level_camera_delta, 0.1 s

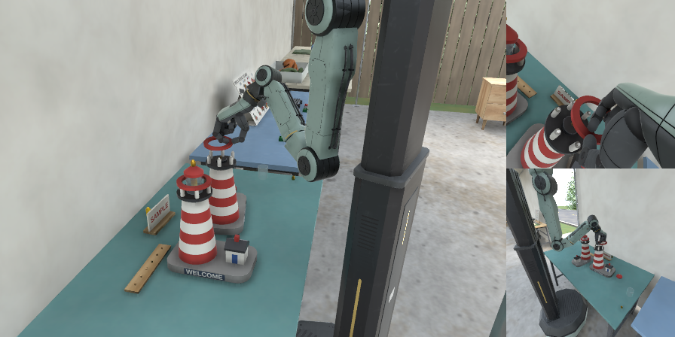R -73 503 1286, -1 100 1, -100 -1 10, 1, tips 23 41 129, 26 67 131, 8 55 76, -14 52 67. Base. Camera 810, 1 42 91, 100 -1 0

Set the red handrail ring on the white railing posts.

R511513479499494499499t501508496i501493496m500500500r500500500
